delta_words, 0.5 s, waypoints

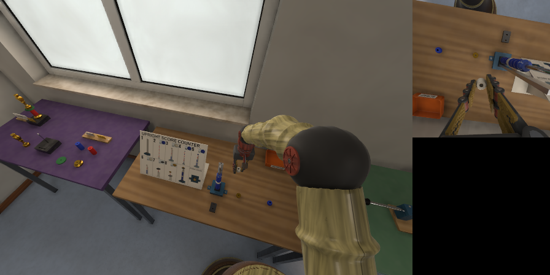R 175 787 445, 0 100 0, -100 0 7, 26. Camera 991, 0 76 64, 100 0 0

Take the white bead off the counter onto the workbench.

R right 26 down 123 away 7 tipaway 0 close 10
